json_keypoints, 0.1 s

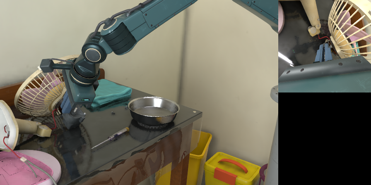R 650 33 75, 37 -43 -82, 29 -78 55, 5. Camera 537 856 426, -8 -93 -35, -100 7 4
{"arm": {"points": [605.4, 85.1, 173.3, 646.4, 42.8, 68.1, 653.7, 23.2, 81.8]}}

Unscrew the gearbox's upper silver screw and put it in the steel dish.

{"arm": {"points": [603.7, 87.7, 172.4, 642.0, 40.9, 68.3, 654.2, 29.8, 79.6]}}
